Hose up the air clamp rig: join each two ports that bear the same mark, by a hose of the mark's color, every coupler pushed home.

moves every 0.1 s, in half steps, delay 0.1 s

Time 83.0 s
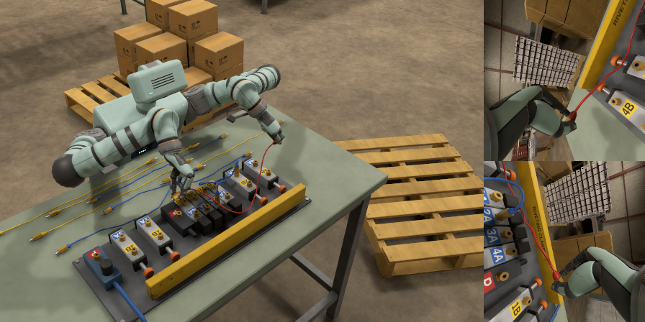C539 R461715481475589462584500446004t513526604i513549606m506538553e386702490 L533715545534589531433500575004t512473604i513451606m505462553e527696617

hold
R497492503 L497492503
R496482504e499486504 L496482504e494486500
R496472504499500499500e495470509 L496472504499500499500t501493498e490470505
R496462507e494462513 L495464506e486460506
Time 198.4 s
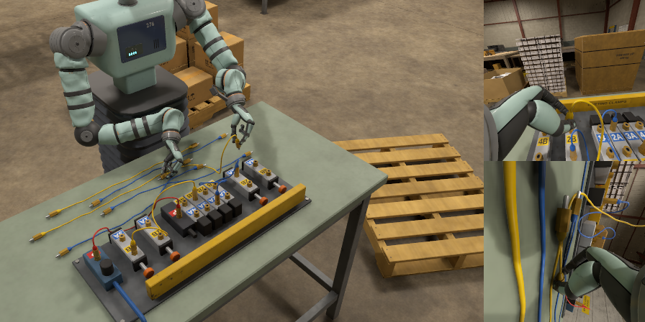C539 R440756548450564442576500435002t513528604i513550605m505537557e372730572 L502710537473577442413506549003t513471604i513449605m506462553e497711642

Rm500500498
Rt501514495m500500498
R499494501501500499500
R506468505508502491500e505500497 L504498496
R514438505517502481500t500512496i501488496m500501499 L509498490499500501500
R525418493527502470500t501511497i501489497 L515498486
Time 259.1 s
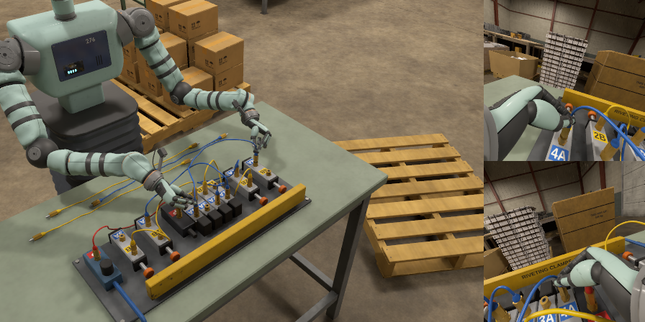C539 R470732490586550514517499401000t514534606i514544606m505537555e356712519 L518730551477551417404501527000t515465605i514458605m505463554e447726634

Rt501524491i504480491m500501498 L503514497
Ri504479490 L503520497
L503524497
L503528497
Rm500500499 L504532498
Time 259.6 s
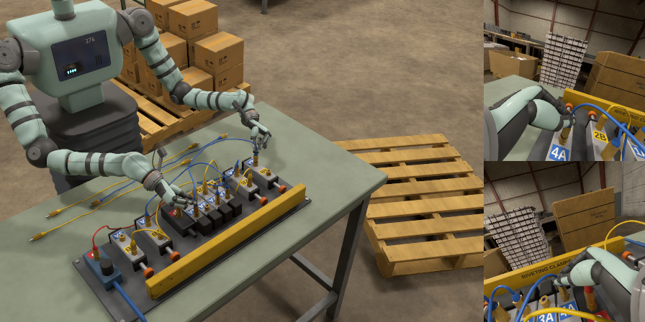C539 R470732491586550514517499401000t514535606i515545606m505538554e357712519 L518731552477550417404501527000t516466605i515458605m505462553e447726634

L504526496i504521489
hold
hold
hold
hold
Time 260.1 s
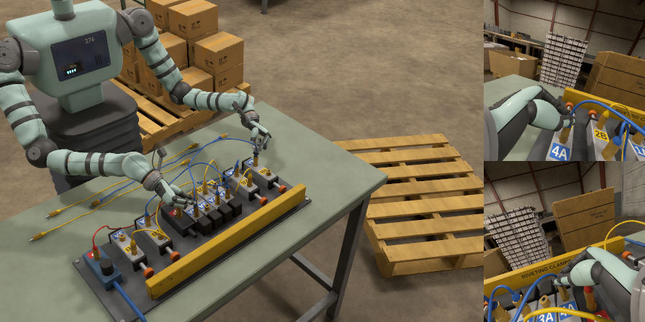C539 R470732491586550514517499401000t514535606i515545606m505538553e357712519 L518732552477550416404501527000t516466605i515458605m505462553e446726634

hold
hold
hold
R499514499500500503500t500521492i502480491 L500514500503500500500t499480491i503520490
R497504500500500500500t499509496i500492496m500500503 L499504501500500500500t498492496i501507496m500500503
R496500499t499491499i499508499m500500506 L500502503t498509499i499490500m500500506
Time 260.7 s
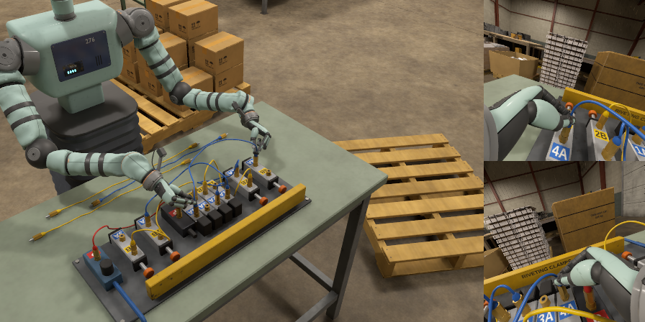C539 R470732491586550514517499401000t515535606i515545606m505538553e356712519 L518732552478550416404502527000t516466605i515457605m505462553e446727634

R492498500t498484499i498517500m500499509 L500498506t497517500i498482500m500501509
R482490500t499481498i499518499m500498506 L501488517t496518500i498480500
R469474499t499486499m500500506e472500483 L503472530t496514500i498487500m500501503
R450460496t500494500i499504500e456500474 L507458546499500499500t499505500i500496500m500500501
R436450491t500499500e445500472 L509448559
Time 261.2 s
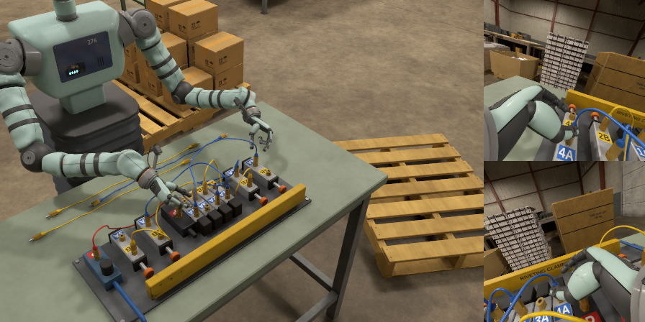C539 R465728490586550514517499401019t513517604i513562605m505536563e351713517 L520728556478550416404501527020t512484604i513438605m505464562e446727637

R434448489e445498475 L510448560t500498500i500501500
R443454492i500499500m500500499e452496479 L511454553
R456464493e464496484 L511464542t500499500
R470474495e475496489 L507474528
R483486498m500500499e488498492 L502486515
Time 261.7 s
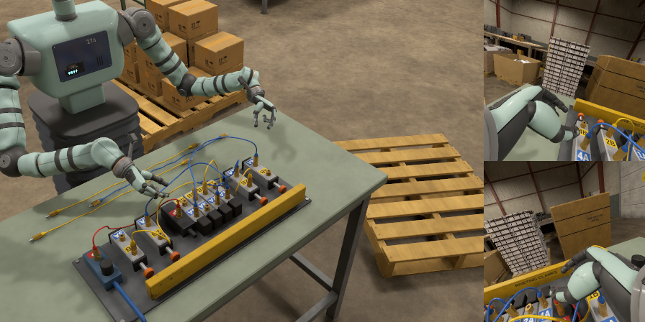C539 R450716488586550514517499401019t513517604i513561605m505537563e338713511 L523717571478550416404502527019t512483604i513439605m505464562e451724648

Re497500497
hold
hold
R476498497498496511500 L486498495508502494500
R447500493497492524500 L471500487518504489500
R423500487496486537500e448452450 L456500480527506484500
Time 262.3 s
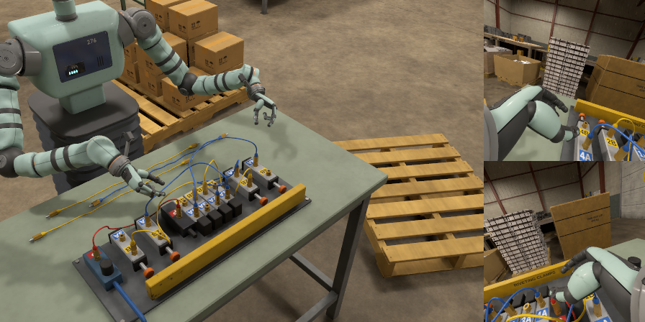C539 R447716487584553515518499402019t513517604i513561605m505537563e334712509 L522716571478552418404503527019t512483604i513439605m505464562e451724649

R407500484496482547500e442434442 L446502476534508480500
R400500483497480551500 L442504475536510478500
R399504484496480553500 L441506476538510478500
R397508486489478549500 L441512482538510478500
R392516486480474544500 L441518490538510478500
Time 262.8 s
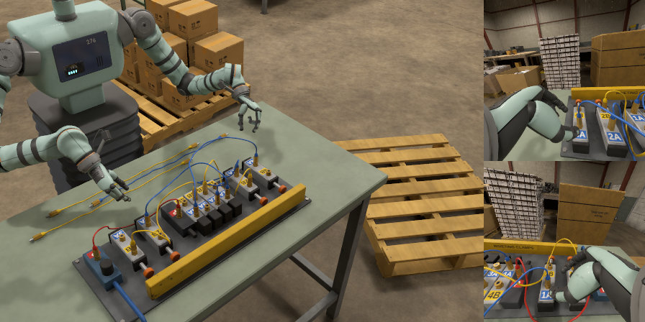C539 R422718483551583523532506405019t513517604i513561605m505537563e318697496 L508719566485579440407510536019t512483604i513439605m505464562e451724649

R392526486472470531500 L440520495538512478500
R394534486463466520500 L439522496540512477500
R397538489460466515500 L439524496538510478500
R396540490460466515500 L440524498538510478500
R399542490458466514500 L442526496538510478500
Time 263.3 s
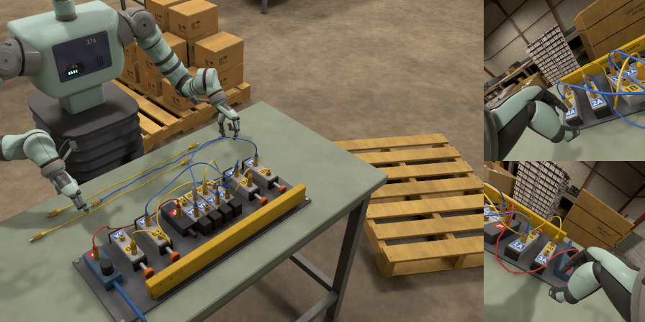C539 R392727479523597505557491419019t513517604i513561605m505537563e293687498 L493726565501597474414514550019t512483604i513439605m505464562e449725647

R402542490458466514500 L442526496538510478500
R402542493460468518500 L440528498538510478500
R412540496463476523500 L440528498538510478500
R444536503468496533500 L440528498538510478500
R474532509474518541500 L442530499540510479500
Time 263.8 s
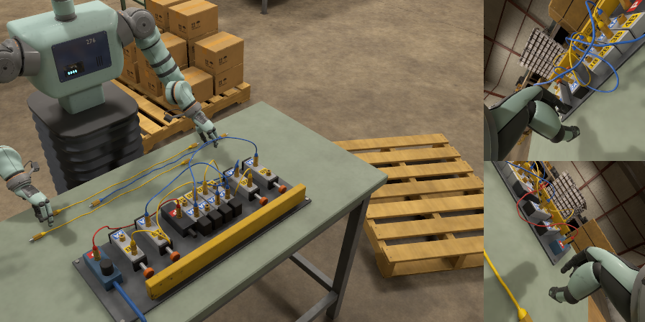C539 R364739475510595472581476447019t513517604i513561605m505537563e272677509 L477734564523597510423512562019t512483604i513439605m505464562e444728641

R492526512478528542500e545576495 L443536500540508479500
R498522514480530544500 L442538499538508478500
R501520514480528541500 L445538502534508480500
R499518513481524536500 L449538506529508483500
R499514513486520531500 L459532506522506487500
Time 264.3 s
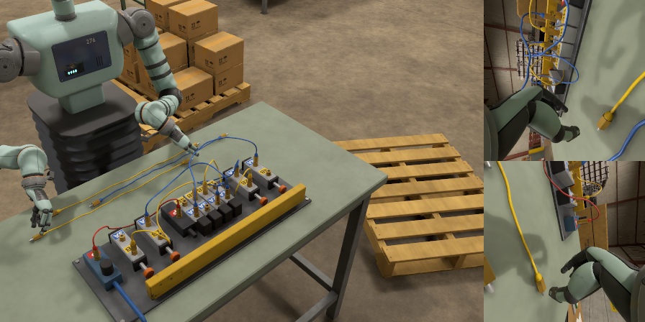C539 R358747477466583455574494433019t513517604i513561605m505537563e283697510 L461744565544580540430503571019t512483604i513439605m505464562e435731634

R501510511490514523500 L469524505516504491500
R502504507494508513500 L483512504510502495500
hold
hold
L500498503
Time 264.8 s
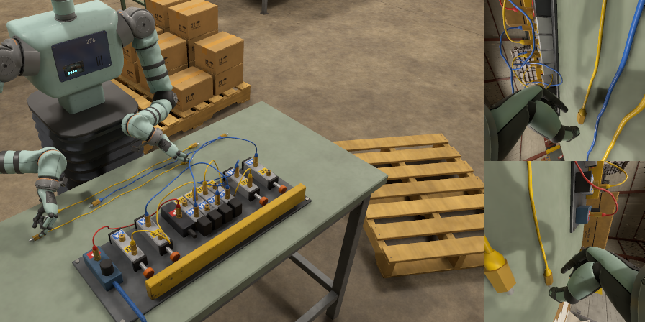C539 R357750478447571453567501426019t513517604i513561605m505537563e291708514 L455749566552570549432499574019t512483604i513439605m505464562e430732632

hold
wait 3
L502498504
R502496504 L503498505
L502498504
hold
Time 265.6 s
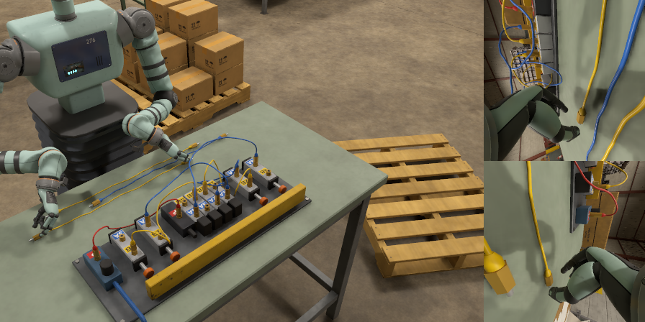C539 R358750478447571454567501426019t513517604i513561605m505537563e291709514 L455750566552570549432498574019t512483604i513439605m505464562e431732633

hold
R501512501497498500500t500502500i500497500 L497514503499508501500t500497500i500503500e523496510
R501524501t500505500i500495500 L496526504499516501500t500495500i500505500
R500524503i500495500 L499526504
R499516504t500504500i500495500 L500518503t500496500i500505500
R499508504t500504500i500495500 L499508501t500496500i500505500
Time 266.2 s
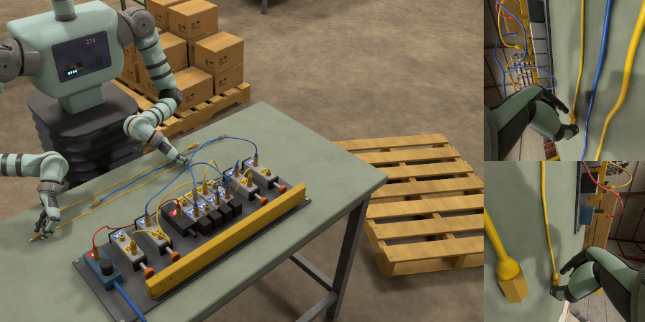C539 R358754478448571452567500426013t513521604i513558605m505537562e292709514 L455754566555571545438498578013t513479604i513442605m505464562e435731636

Ri500495500 Lt500496500i500505500
Rt500504500i500494500 Lt500496500i501506500
Rt501504500i501493500 Lt500496500i501507500
Rt500504500i501493499 Lt500496500i501507500
Rt500504500i501491499 Lt500499500
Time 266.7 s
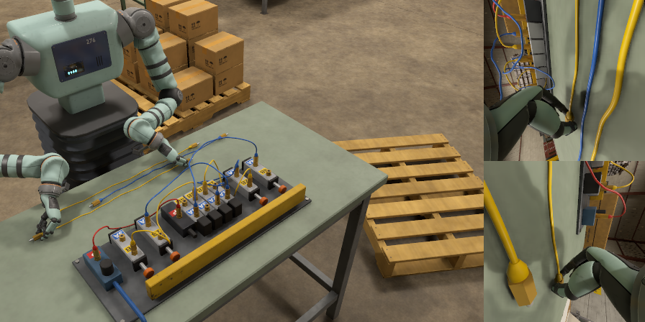C539 R358756478448571452567500426006t512525604i513553606m505537562e292710514 L454755566555571545438499578006t513474605i513447606m505464562e436731635

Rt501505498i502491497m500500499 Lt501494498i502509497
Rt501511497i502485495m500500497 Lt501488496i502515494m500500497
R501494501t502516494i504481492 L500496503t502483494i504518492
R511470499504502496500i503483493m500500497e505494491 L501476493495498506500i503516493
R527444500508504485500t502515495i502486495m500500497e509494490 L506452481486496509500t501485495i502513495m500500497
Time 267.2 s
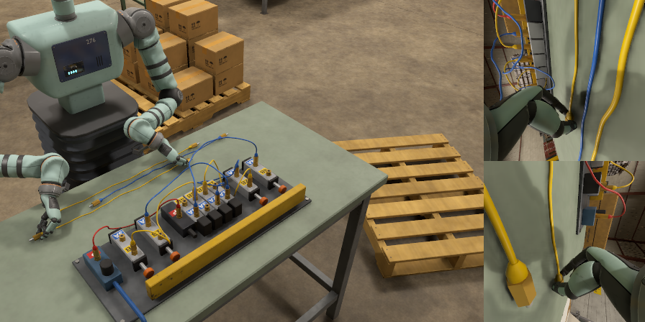C539 R358755478448571452567500426003t513526604i514549606m505537560e292710514 L454755566555571545438499578003t513473604i514451605m505463560e436731636

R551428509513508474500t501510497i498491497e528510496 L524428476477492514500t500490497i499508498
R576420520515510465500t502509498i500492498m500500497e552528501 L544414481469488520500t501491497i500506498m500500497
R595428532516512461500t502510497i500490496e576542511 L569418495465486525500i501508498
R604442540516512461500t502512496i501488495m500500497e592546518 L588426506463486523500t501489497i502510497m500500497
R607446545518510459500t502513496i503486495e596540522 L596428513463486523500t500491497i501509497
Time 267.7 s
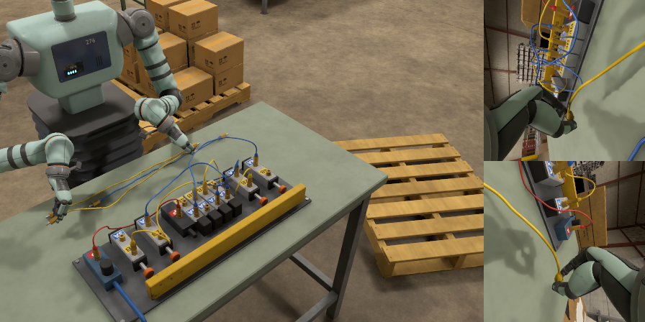C539 R375738482466588466560493420003t513527604i513549606m505537556e304715514 L464738560538588530431505572003t513473604i513450606m505463556e437730631

R604448545516510458500t502515495i503485494m500500498e596530524 L596430513463486523500t500492498i501508497m500500498
R603450544516512458500t502517494i503484493m500501498e596520524 L594430512462486522500i501509497m500499498
R604452542518512459500i502484493e595510523 L594432512462484522500i501508498
R604450542518510459500e590502522 L594432509463484523500i501507498
R601450543516510458500e582496520 L592440502463486523500t500490497i501509497
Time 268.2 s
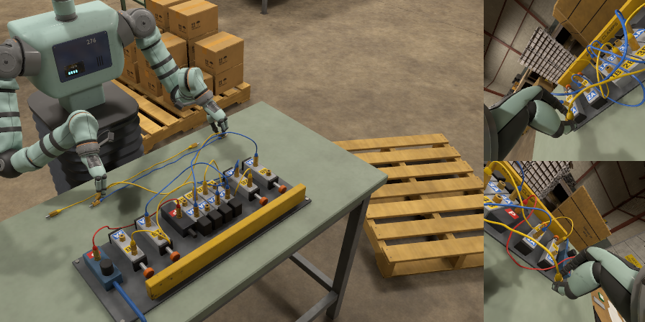C539 R407725494500599484546486412003t513527604i515548605m505538553e331722521 L490719562513599499419511558004t513473604i513450606m505462553e448725631

R603452544517512457500e573486509 L589460478460486523500t501488496i502511496
R603452541517512457500e563470489 L588478453460484523500t501487496i502512496
R605458530519510458500e555456471 L586492437462484522500t501485495i502514495
R609468517520510459500t504517494e549448463 L581502430462484522500t501484494i502515494
R610488491522512461500e542446465 L573520436463484523500t502483494i503516494
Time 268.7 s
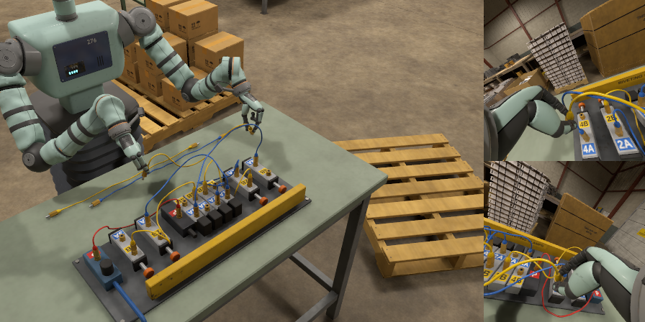C539 R438713506538593499530487406003t512528604i516548606m505538553e352716521 L515710552491593463410508543003t513472604i513451606m505462553e459715624

R602512470524512465500e533458478 L561540447464484522500t501484494i503517493
R564552474520508469500e503494494 L535562470470486516500
R525584487514506472500e475524504 L508578491477490511500
R500582494509506478500t505517494e468530509 L494572500485494508500
R491562498506504484500e474522509 L493552502490496505500t501486495i503515494
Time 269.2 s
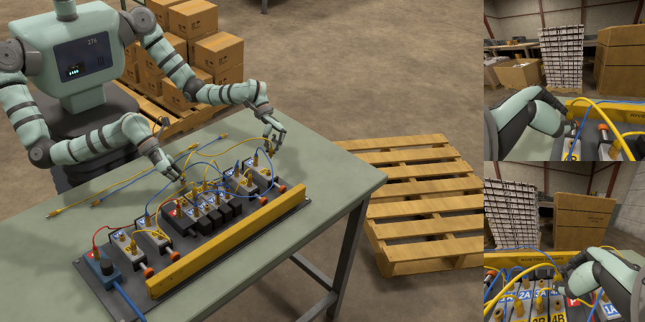C539 R462721502564576510519498402003t513527604i516548606m505538553e357711518 L529723540481574436404501529003t513472604i513451606m505462553e459714620

R494534497 L494528500495496503500t500491498i502510497
R497512497 L497510500t500493498i501508497
Rt500516495i500483493 Lt500492498
hold
Li501508498
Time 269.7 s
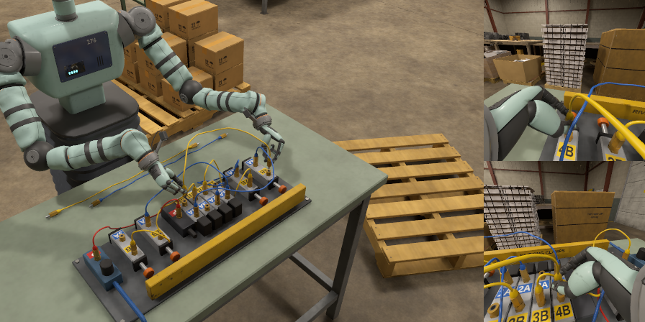C539 R461730502569571511517499401003t514527604i516548606m505538553e353714519 L528730540480570432404499527004t513473605i513451605m505462553e457716620

hold
hold
hold
hold
R494498497 L494494497
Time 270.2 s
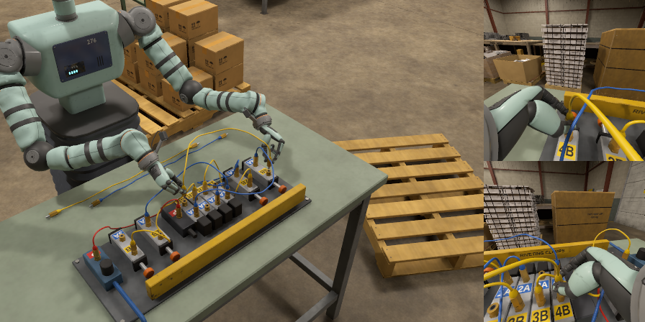C539 R461730502569571511517499401003t512527605i514547605m505538553e353714519 L528730540480570432404499527004t513473605i513451606m505462553e457716621

hold
hold
hold
hold
hold
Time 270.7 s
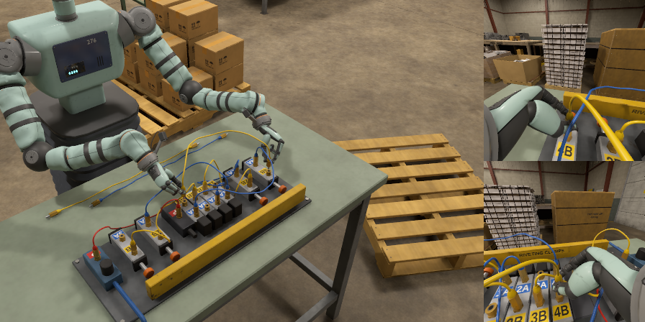C539 R461730501569571511517499401003t512527605i514547605m505538553e353714519 L528730539480570432404499527004t513473605i513451606m505462553e457716620

hold
hold
hold
R497500497507500498500 L499502501504500498500
R500504494513500501500 L499506501505500497500
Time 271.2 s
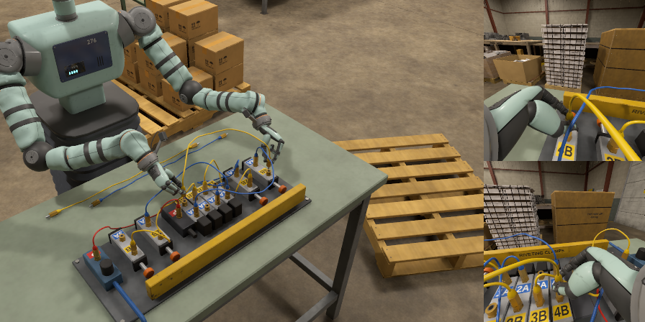C539 R461730501569571511517499401003t512527605i514547605m505538553e353714519 L528730539480570432404499527004t513473605i513451606m505462553e457716620

R498510496510500501500 L499508501504500498500
R499512499 L499510501
R497506500 L497506500
hold
hold
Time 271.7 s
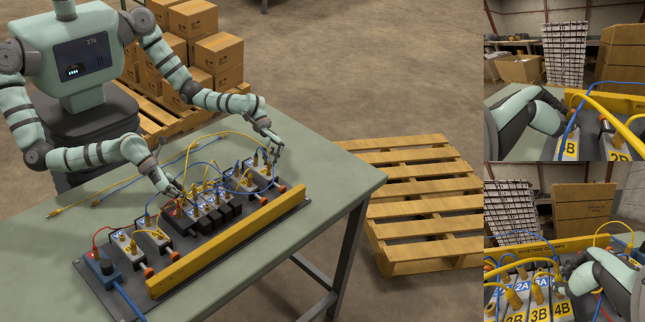C539 R461733501569570516517506402003t512527605i514547605m505538553e353714519 L528733539481573434404500527004t513473605i513451606m505462553e457716620

hold
hold
L497498500500502500500
R500502500500494500500t503522492i503478490 L499500501499508501500t502489497i502510496
R499504499500488500500t503523491i504477489 L500502500497514503500t502488496i502511496
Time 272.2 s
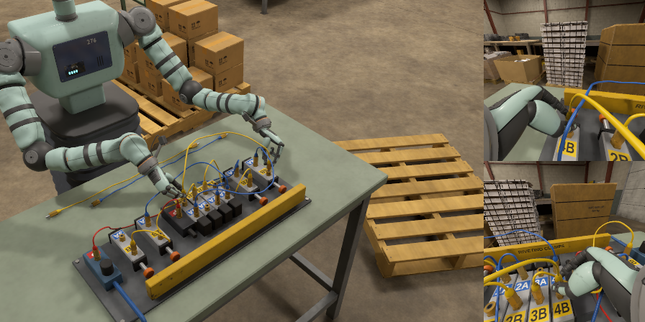C539 R461733501569570516517506402003t512527605i514547605m505538553e353714519 L528733539481573434404499528004t513473605i513451606m505462553e457716620

R499506499500484503500t503524491 L500506500499516504500t502486495i502513495
R499510499500486503500t503524490 L499508499501512501500t501483494i502515494
R499510499500504500500 L497508500500494500500t501482493i503517493
R499510501500522500500 L496508502500478500500t501480492i504519492
R499506504500532500500e520516534 L494506500500470500500t501478491i504521490
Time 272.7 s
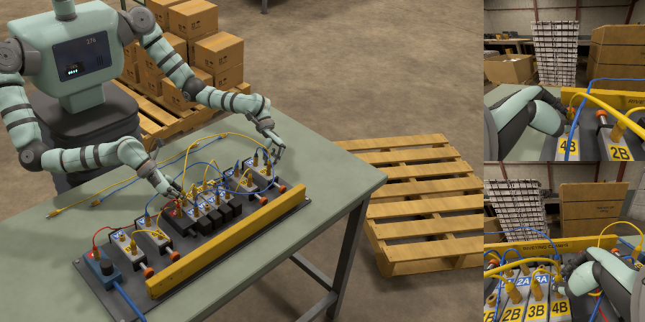C539 R461734501568571521524506403003t512527605i514547605m506538553e352713517 L528735540475572435406498534003t514472604i513451605m505462553e459714621

R497506506501530501500 L494504500500472500500t501477491i504522490
R499506501501506501500 L497504500501494501500
R501506499500484500500 L500506497501516501500
R501504499500484500500 L500502497500516500500
hold
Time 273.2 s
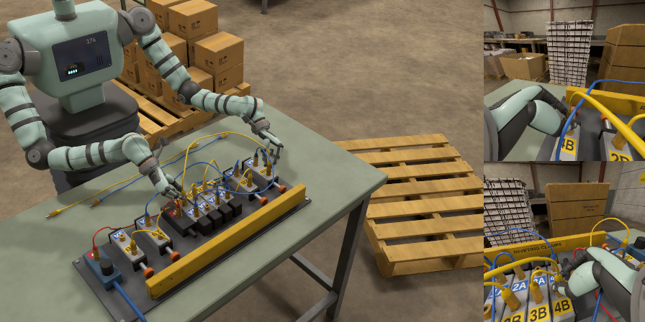C539 R461735501570570513513506401003t513527604i514547605m506538553e354714520 L528735540482571432403498524002t514472604i514451605m505462553e457716620

L497500500
hold
hold
hold
R499500501t502523491i504479490 Lt500487496i502513495
R497498500t501514495i502489495m500499503 L497498500t500499500i500501500
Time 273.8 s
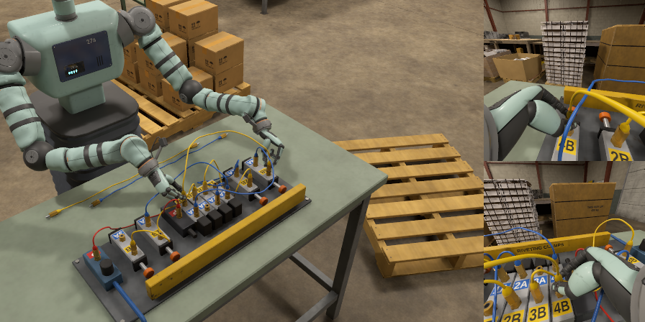C539 R461735501569570515516506401003t513527604i514547605m506538553e353714519 L528735540480571433404498527002t514472604i514451605m505462553e457716621

R497498500t500502499i500503499m500499508 Lt500501500i500499500
Rt500497500i499508500m500499505 L496496502t500501500i500498500
R497496500i499508500m500500503 Lt500501500i500498500
R497492500500500497500t500497500i499507500m500500502 L497492500497500500500t500502500i500498500
R495482503498500485500i499503500 L499482501485500502500t500504499i500497499
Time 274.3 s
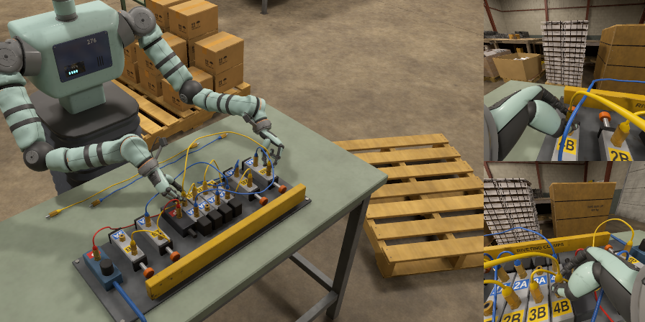C539 R461734501569571516516506401008t512524604i513554605m506537559e353714519 L528735540480571433404498527006t514474605i513448606m505462553e457716621

R492474506497500470500t500499500 L497472503472500504500
R492476506498500466500i500499500m500500502 L497474503468500506500t500502500
R495484503500500470500 L497482503471500506500t499500500i499498500m500501504
R497490503499500483500t500501500 L499490501483500504500m500502506
L497494500t499499500m500501507
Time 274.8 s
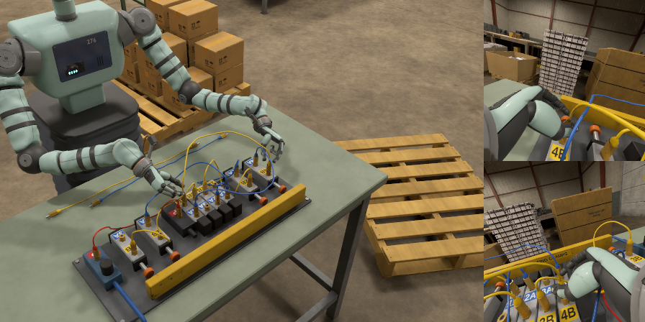C539 R460729501584552514517501401010t512523604i513555605m506536562e347718521 L528730540477552418404500527011t514477604i513445605m505463555e455718623

Lm500500505
Lm500499504
Lt499500500m500500502
Lm500500502
Rt500502500i500498500 Lt499498500i500502500
R497498497499500499500t500504500i500496500 Lt500496500i500504500
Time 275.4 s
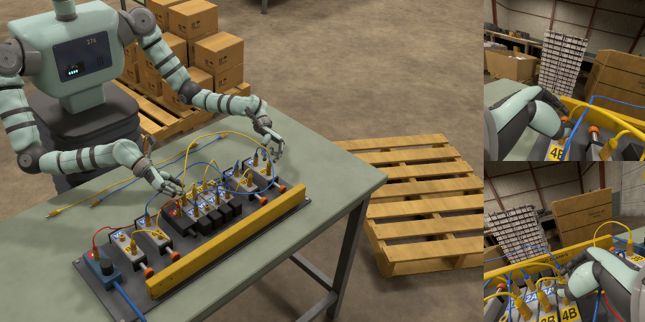C539 R461729502584552514516500401009t513524604i513555605m506536562e346719521 L528729540477552418404500527010t513477604i513444605m506464562e455718623

R498498496t500504500i500496500 L499496499t500496500
Rt500504500i500496500 Lt500496500i500504500
Rt500504500i500496500 Lt500496500i501504500
Rt500504500i501496500 Lt500496500i501504500
Rt500504500i501495500 Lt500496500i501504500
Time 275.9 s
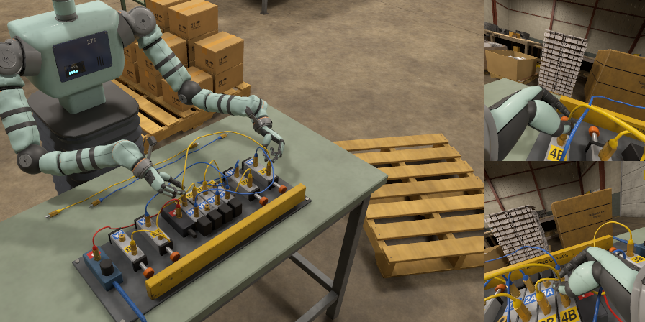C539 R461729501585551514516500401001t513529604i513550605m506537562e346719521 L528729539477552418404500527002t513471604i513450605m506464562e455718623

Rt500504500i501495500 Lt500496500i500504500
Rt500504500i500495500 Lt500496500i500504500
Rt500505500i500495499 L499500501t500496500i500504500
R499498501t500506500i501494499 L499504501t500495500i501505500
R500500503t500507499i501494498 L499504501t500494500i501505499
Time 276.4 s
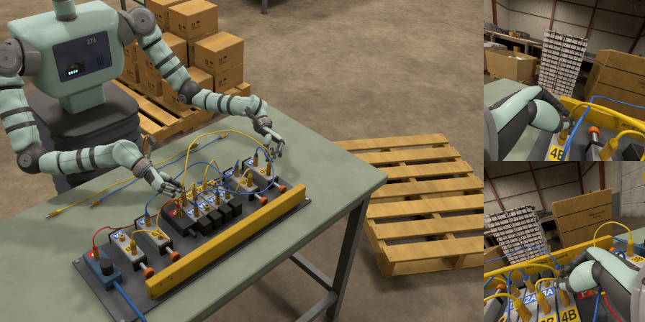C539 R461729501585551514516500401000t513532605i514545606m506537562e346719521 L528730539477551417404500527000t513468605i514454606m506464562e455718623

R500504503t500504499i501496499 L499506501i501506499
R499514501t501511496i502489496m500500499e499500499 L501506499t500493498i501507498
R499524499t501517493i503482493m500500497e497502500 L503506497t500486495i502515495m500500498
R499530499t500521491i503479490e497504503 L503508497t501478491i503521491m500500497
R499532499t500520491m500500497 L503508497t501477490
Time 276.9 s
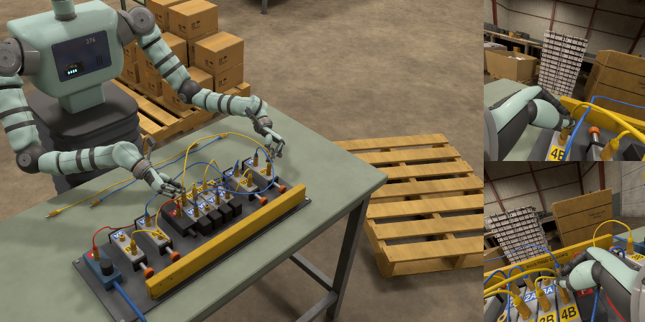C539 R460731502585550514517499401000t515534605i515546606m506537560e346719521 L528730539477551417404501527000t514467606i514456606m506464561e456718623

R500530497i503479491m500500497 Lm500500497
Rt499518492i502482492 Li503520491m500500497
Rt499519492i502481491m500500497
Lm500500497
Rm500500497
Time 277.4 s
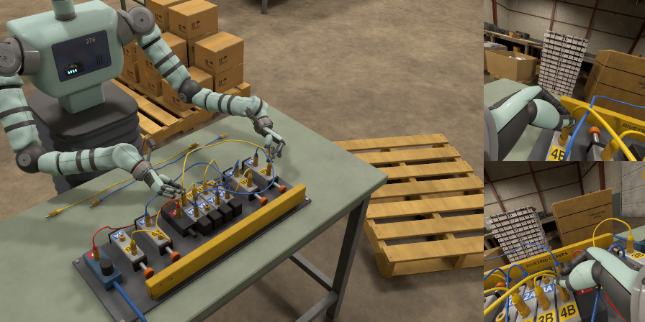C539 R460732502586550514517499401000t516535605i515543606m506537556e346719521 L529730539477551417404501527000t515466605i514457606m506464557e456717622

Lm500500497
hold
hold
Rm500501499 Lm500499499
Lm500499499
Lt501477490i504521490
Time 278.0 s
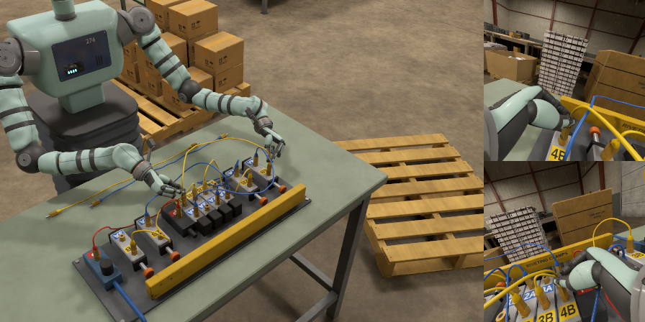C539 R460732502586550514517499401000t516535605i515543606m506537554e346719521 L529730539477551417404501527000t515466605i514457606m506463554e456717622

L499506499t501476489i504522489m500499499
L494506500
L496510499
L499516499
Rt499518492i502483492 L500520500
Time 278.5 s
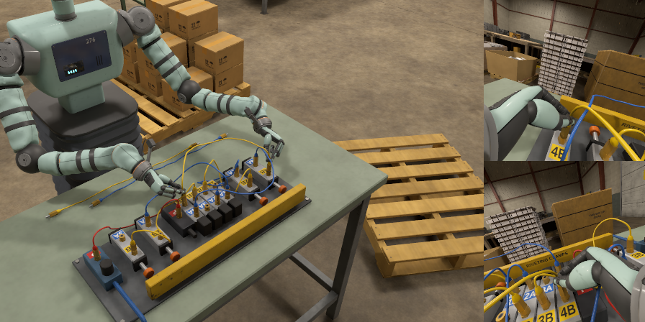C539 R460732502586550514517499401000t516535605i515543606m506538553e346719521 L528730540477551417404501527000t514466605i514456606m506462553e456718623

Rt498512495i501488495 L501524499
Rt498508497i500492497m500500502 L501528499
Rm500499503 L503526497
L501526499
Rm500499503
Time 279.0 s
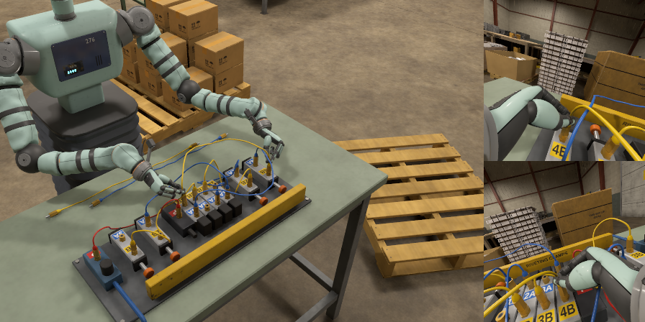C539 R460732502586550514517499401000t516535605i516544606m506537554e346719521 L528732540477550417404501527000t515466605i514456606m506462553e456718623

hold
hold
R499514499501500501500 L500514500503500500500
R497504500500500500500t498503499i500497499m500500502 L499504501500500500500t500484493i502515493m500501502
R496500499t497492500i498508500m500500503 L499500501t499501498i500498499m500500505
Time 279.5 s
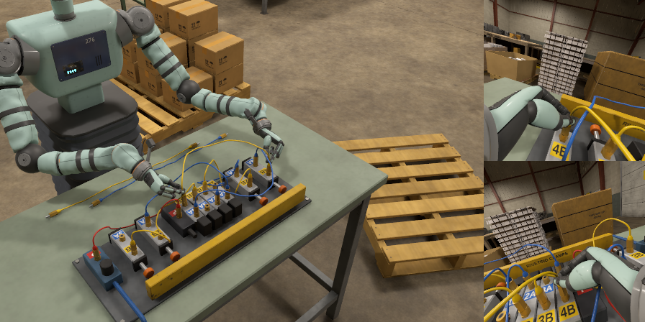C539 R460732502586549514517499401000t516535605i515544606m506536557e346719522 L528731540478550417404502527000t515466605i514456606m506462553e455718623

R490498499t497484500i498516500m500500505 L499498507t498514499i498484500m500501508
R479490500t498483499i498518499 L501488517t497517500i498482500m500500506
R469474499t499487499i499514499 L503474530t497517500i497480499m500500505
R453460496499500499500t500494500i500506500 L507458546t499508500i499491499m500500502
R437450492t500498500i500501500e449496476 L512448562i500498500m500501502
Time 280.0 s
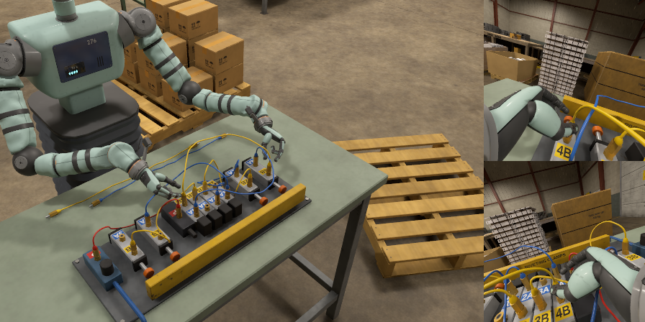C539 R457729501586550514517499401016t513519604i513560605m506536562e342720521 L529729543477550417404501527016t513480605i513440605m506463560e455719626

R436448491e449492473 L512448562i500502501
R443454492e456492480 L511454553
R456466493e467492486 L509464541
R469476496 L507474528
R483486498 L502486515
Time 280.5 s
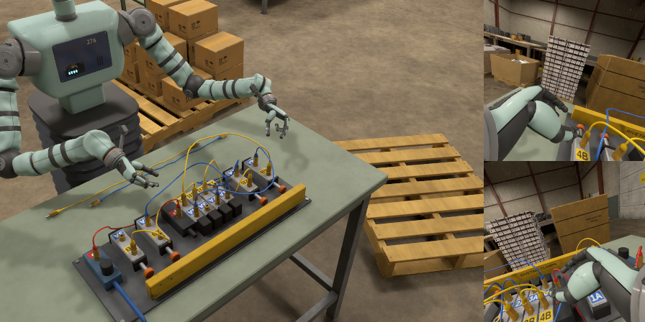C539 R441717499586549513517498401019t513517604i513561605m506536563e329719516 L533717558477550417404501527019t513483604i513439606m506464562e459718636

hold
hold
hold
hold
hold
